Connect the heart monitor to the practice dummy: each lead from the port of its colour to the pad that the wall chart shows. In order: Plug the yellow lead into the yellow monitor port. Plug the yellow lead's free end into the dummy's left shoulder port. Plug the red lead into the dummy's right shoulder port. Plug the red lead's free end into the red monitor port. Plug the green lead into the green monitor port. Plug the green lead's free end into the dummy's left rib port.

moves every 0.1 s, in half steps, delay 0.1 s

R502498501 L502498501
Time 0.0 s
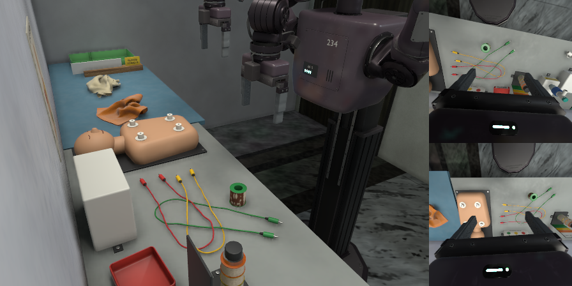C529 R503561500500600500552500414110e530495571 L530578425500600500552500415110e604500408

B500498495
B501492483
B503484466
B504476451
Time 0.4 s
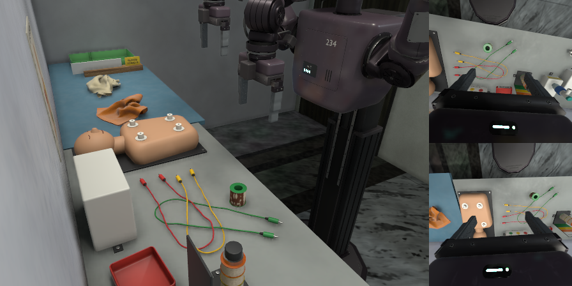C529 R501561507500600501547501412110e531495578 L525578430500600501547501412110e597500411

B504471441
B504469435
B503469434
B503471439
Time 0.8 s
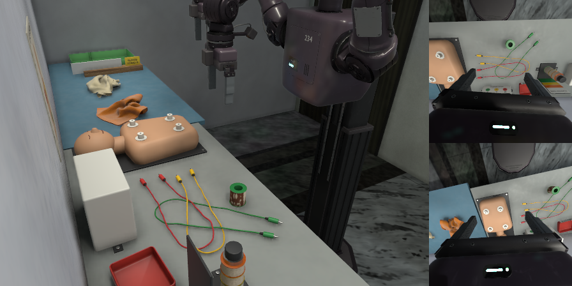C529 R493561542501600500529500404110e538495603 L502578462500600500529500404110e570500427

B503475448
B502481460
B501489476
B501496491
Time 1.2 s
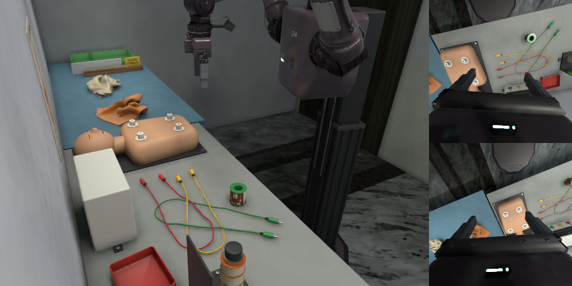C529 R493561564500600499517499401110e545495619 L492578484500600499517499401110e555500440

hold
hold
R502500499 L502500499
hold
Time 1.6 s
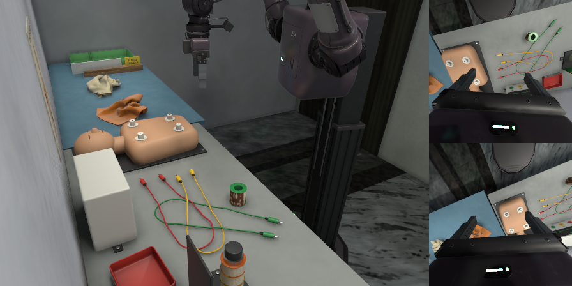C529 R494561562500600500517500401110e544495619 L492578482500600500517500402110e554500440

hold
hold
hold
hold
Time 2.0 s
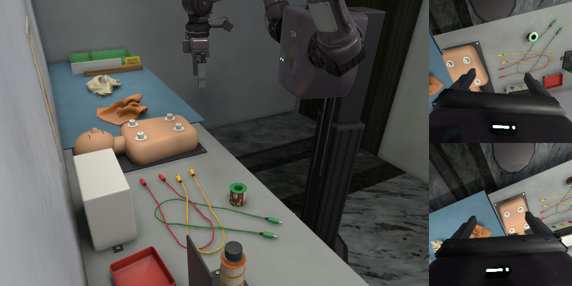C529 R493561563500600500517500401110e544495619 L491578483500600500517500401110e554500440

L500520492502506501460
L496542487505516503460
L492564479510526505460
L488578474513534509500
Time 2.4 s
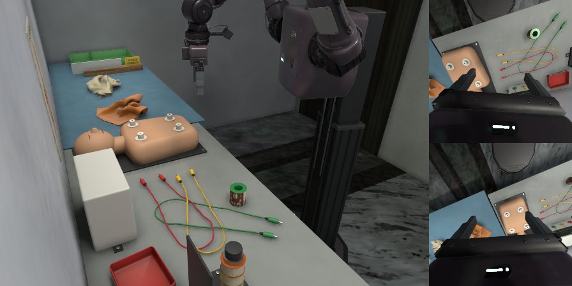C529 R493561563500600500517500401110e544495619 L490587480498600504506504400110e553505435

L490582474514540511500e495556445
L491578478514544513460e494566443
L489574478515544514460e499568446
L490570480513544517460e504558455
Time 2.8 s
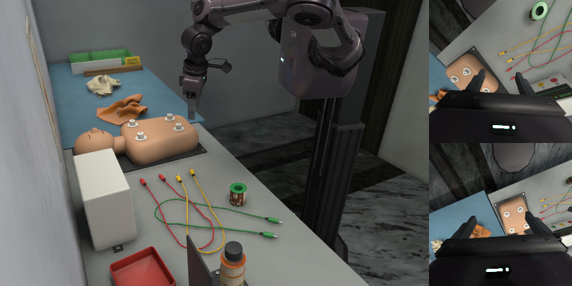C529 R493561563500600500517500401110e544495619 L488603476494599515477513404060e553515425

L490568480511544518500e505560459
L490566480511542518500e506558465
L488568481510542520500e509564466
L488566481511542522500e510562470
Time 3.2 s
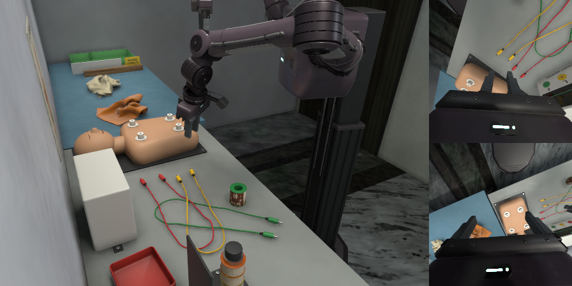C529 R493561563500600500517500401110e544495619 L484620470487595528442516420028e555531414

L488570479511542522500e509562474
L487572477509542522500e505556482
L483574478507538523500e499548490
L481572485507534523500e496552493
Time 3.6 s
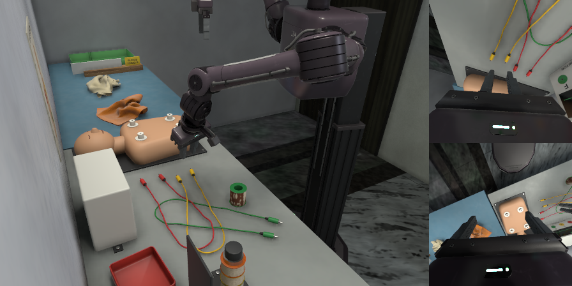C529 R493561563500600500517500401110e545495619 L481637465482590539418509443028e557543409

L483566499506528519500
L484556511503520516500
L489542518501512510500
L494530516501506504500
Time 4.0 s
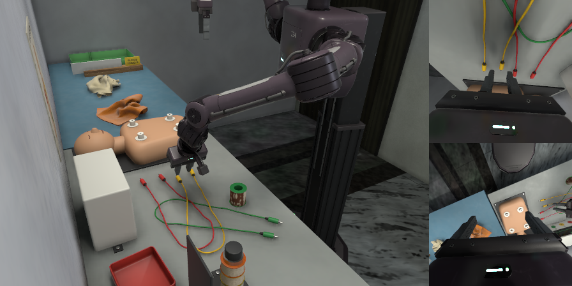C529 R493561563500600500517500401110e545495619 L477650466480587545409501458028e553552410

L497514511501502502500
hold
hold
hold
hold
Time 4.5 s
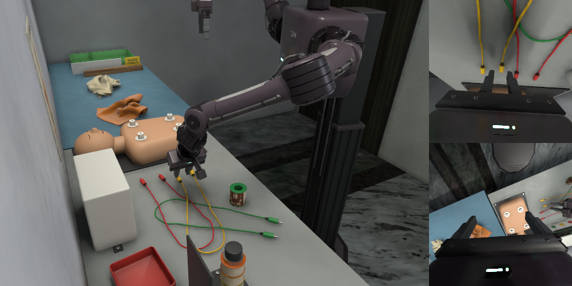C529 R493561563500600500517500401110e545495619 L476652468479587546409500458028e552553411

hold
hold
L502496501
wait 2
L502498501
hold
L501504502
L495512506
